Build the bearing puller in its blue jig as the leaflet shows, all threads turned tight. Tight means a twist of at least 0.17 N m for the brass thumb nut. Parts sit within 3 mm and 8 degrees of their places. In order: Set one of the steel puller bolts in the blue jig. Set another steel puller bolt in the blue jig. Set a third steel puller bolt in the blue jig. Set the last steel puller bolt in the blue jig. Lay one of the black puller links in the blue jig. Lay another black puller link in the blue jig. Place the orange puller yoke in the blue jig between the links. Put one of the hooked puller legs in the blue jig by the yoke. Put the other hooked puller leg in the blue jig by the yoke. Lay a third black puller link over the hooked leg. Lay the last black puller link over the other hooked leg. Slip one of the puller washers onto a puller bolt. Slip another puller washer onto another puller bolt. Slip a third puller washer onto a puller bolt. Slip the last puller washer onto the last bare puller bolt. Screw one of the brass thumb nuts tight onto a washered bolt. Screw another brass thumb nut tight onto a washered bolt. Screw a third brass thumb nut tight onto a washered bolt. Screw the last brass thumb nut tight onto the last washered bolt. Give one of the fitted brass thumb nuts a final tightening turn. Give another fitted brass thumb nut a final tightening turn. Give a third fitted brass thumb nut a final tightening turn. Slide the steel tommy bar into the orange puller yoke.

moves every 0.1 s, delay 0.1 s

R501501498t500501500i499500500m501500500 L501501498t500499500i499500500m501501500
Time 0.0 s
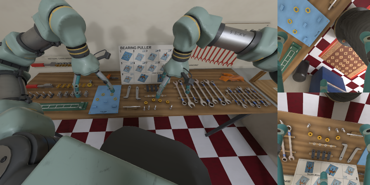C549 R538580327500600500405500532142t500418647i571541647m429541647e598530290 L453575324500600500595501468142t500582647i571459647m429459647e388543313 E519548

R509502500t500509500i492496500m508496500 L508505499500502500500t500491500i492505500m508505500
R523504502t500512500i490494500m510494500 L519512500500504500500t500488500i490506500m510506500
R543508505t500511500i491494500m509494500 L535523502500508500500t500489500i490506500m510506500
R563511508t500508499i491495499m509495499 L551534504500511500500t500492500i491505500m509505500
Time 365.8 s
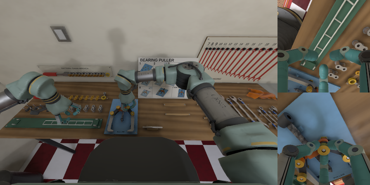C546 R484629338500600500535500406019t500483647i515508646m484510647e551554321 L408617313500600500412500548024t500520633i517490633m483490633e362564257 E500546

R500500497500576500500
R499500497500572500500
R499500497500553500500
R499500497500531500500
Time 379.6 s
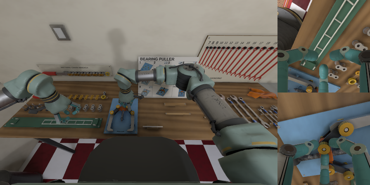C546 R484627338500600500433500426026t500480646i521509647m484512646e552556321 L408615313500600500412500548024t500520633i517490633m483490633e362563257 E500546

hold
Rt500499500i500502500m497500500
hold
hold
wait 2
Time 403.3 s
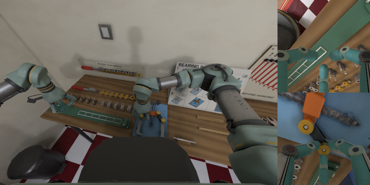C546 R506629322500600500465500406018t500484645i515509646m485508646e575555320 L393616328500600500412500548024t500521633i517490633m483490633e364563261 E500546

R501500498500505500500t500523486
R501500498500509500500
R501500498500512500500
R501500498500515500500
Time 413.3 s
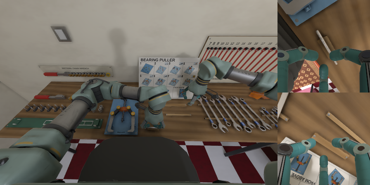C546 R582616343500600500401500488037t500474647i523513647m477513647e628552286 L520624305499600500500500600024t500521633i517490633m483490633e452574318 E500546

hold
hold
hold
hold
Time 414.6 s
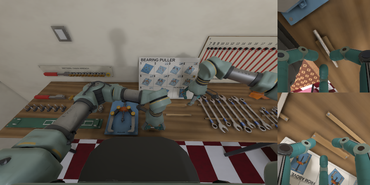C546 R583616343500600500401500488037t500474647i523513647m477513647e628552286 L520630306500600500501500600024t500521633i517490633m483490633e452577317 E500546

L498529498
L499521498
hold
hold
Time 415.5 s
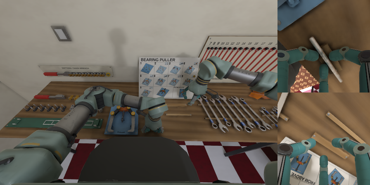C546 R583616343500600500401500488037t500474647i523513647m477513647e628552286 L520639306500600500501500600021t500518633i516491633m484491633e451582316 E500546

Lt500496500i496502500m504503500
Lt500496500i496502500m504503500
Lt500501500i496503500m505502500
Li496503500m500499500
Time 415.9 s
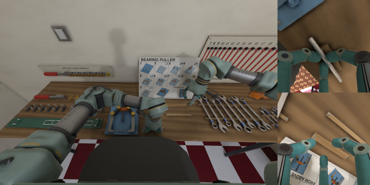C546 R583616343500600500401500488037t500474647i523513647m477513647e628552286 L520639306500600500501500600011t500514633i512493633m488493633e451582316 E500546

Li495503500
Li495503500m498499500
Li495503500
Lt500497499i499501498m503502498
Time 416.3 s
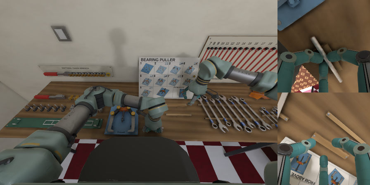C546 R583616343500600500401500488037t500474647i523513647m477513647e628552286 L520639306500600500501500600010t500516633i507495633m488492633e451582316 E500546

Lt500495498i498502497m505504497
hold
L499496499i498503498
L499490499
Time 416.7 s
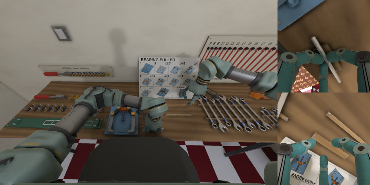C546 R583616343500600500401500488037t500474647i523513647m477513647e628552286 L520639306500600500501500600006t500515633i506495632m491494631e451582316 E500546

L499479499
L499466499
L495448502
L487437508
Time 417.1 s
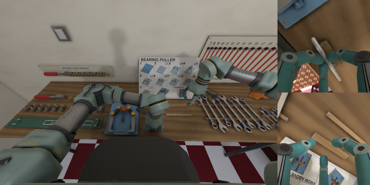C546 R583616343500600500401500488037t500474647i523513647m477513647e628552286 L520632306500600500501500600005t500514633i506495632m492495631e452579317 E500546

L467446522
L448464537
L432483548500500499500t500496497i499504498m501502499
L426493554e422492490
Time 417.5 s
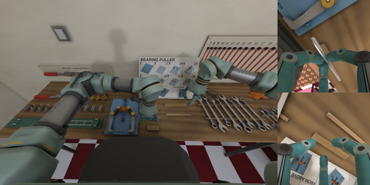C546 R582616343500600500401500488037t500474647i523513647m477513647e628552286 L510617313500600500501500600005t500514633i506495632m492495631e443566319 E500546

L423498555500500499500
L424500556500500499500
L423500555
L423500555
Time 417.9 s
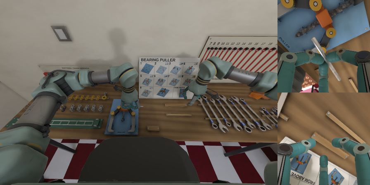C546 R583616343500600500401500488037t500474647i523513647m477513647e628552286 L487616331502600499501501600005t500514632i506496632m492495631e420563315 E500546

L423500556500500499500
L424503555
L432517549i500504499
L443533540501500499500
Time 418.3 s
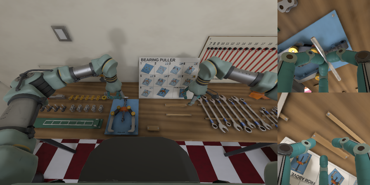C546 R583616343500600500401500488037t500474647i523513647m477513647e629552286 L463616349503600499501501600005t500514632i506496632m492495631e404559309 E500546

L462545525
L479547513
L492535504
L498520500
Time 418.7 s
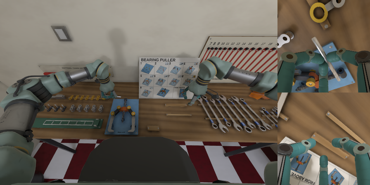C546 R583616343500600500401500488037t500474647i523513647m477513647e629552286 L451629357504600499501501600005t500514632i507496632m492495631e399564305 E500546

L500508498
hold
hold
hold
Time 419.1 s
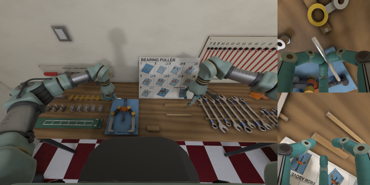C546 R583616343500600500401500488037t500474647i523513647m477513647e629552286 L451632357503600500501500600005t500514632i507496632m492495631e399567305 E500546

L503503499500498500500
L505505499500497500500
L508507500500496500500i499503499m500503500
L508508500500496500500
hold
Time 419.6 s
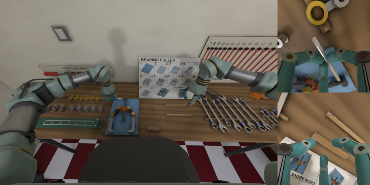C546 R583616343500600500401500488037t500474647i523513647m477513647e629552286 L452634358503600500498500600005t500514632i507496632m492495631e400568305 E500546

hold
hold
hold
L499501497500500497500
L499501497500500495500
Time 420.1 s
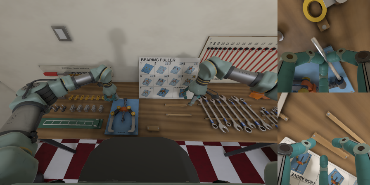C546 R583616343500600500401500488037t500474647i523513647m477513647e629552286 L454635358503600500496500600005t500515632i507496632m492495632e401569306 E500546

hold
hold
hold
hold
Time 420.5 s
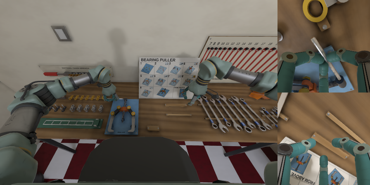C546 R583616343500600500401500488037t500474647i523513647m477513647e629552286 L454635358507600500496501600005t500515632i507496632m492495632e400570305 E500546

hold
hold
L500501498
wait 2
L501501497500501499500
L502502497500501498500
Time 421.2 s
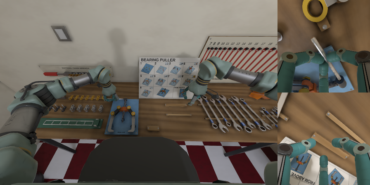C546 R583616343500600500401500488037t500474647i523513647m477513647e629552286 L454635358508600500496501600005t500515632i507496632m492495632e400570305 E500546

L503502497
L503503497
L504503497
L505503497
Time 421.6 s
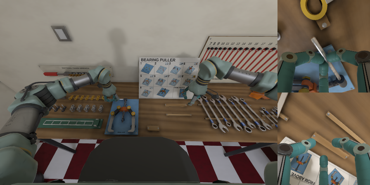C546 R583616343500600500401500488037t500474647i523513647m477513647e629552286 L455636357509600499497501600005t500515632i507496632m492495632e400571304 E500546

L505502497
L505502497
L504501497
L505500498
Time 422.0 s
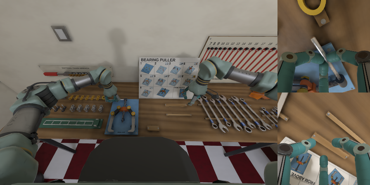C546 R583616343500600500401500488037t500474647i523513647m477513647e629552286 L456637357509600499497501600005t500515632i507496632m492495632e400572305 E500546

L506499498t500496498i497502497m502501498
L508499499
L513499499
L518499498
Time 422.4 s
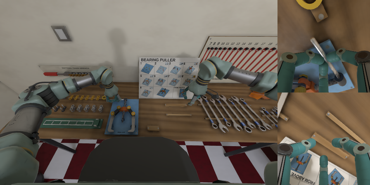C546 R583616343500600500401500488037t500474647i523513647m477513647e629552286 L458637357509600499497501600005t500514633i506496631m492495631e402572305 E500546

L522499498
L522500498
L517500498
hold
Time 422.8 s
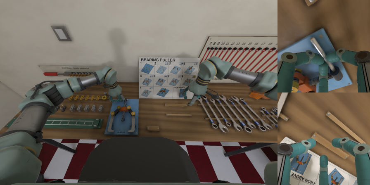C546 R583616343500600500401500488037t500474647i523513647m477513647e628552286 L465637357509600499497501600005t500514632i506496631m492495631e406572308 E500546

hold
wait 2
Lt500497498i498502498
Lt500499498i501500499m499500499
Lt500503500i507497501m494497501
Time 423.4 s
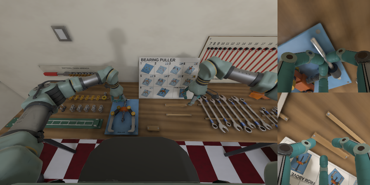C546 R583616343500600500401500488037t500474647i523513647m477513647e629552286 L467637357509600500497501600005t500514632i506495631m492495631e407572308 E500546

Lt500506500i511495501m491496501
Lt500506501i511495502m491496502
Li507496501m494497501
Lm495498501
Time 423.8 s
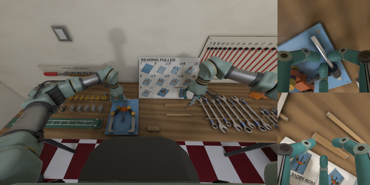C546 R583616343500600500401500488037t500474647i523513647m477513647e628552286 L467637357509600500497501600019t500519633i515491632m486492632e407572308 E500546

Lm496498501
L499501498m496498501
L493503498501500503500
L487504498501500506500
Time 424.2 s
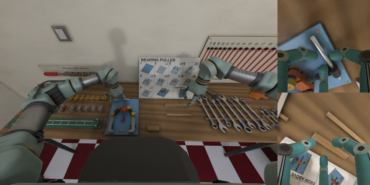C546 R583616343500600500401500488037t500474647i523513647m477513647e629552286 L467636357510600499497501600025t500521633i518490633m483490632e407572308 E500546

L482506498501500508500m498499501
L480506498501500508500
L485503499m501500500
Lm502501500
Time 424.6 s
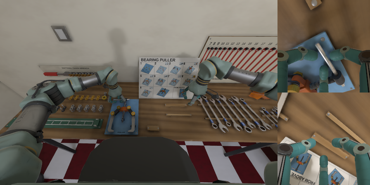C546 R583616343500600500401500488037t500474647i523513647m477513647e628552286 L462638357503600500497500600027t500521633i518489633m480489633e406571308 E500546

L496501498500500502500
hold
hold
hold
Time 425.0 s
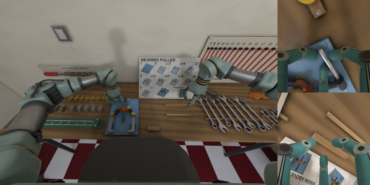C546 R583616343500600500401500488037t500474647i523513647m477513647e629552286 L460638357500600500497500600026t500521633i518489633m482490633e406570308 E500546

Lt500496500i496502500m504502500
Lt500495500i496503500m505503500
Li496503500
Lt500496500i495503500m505503500
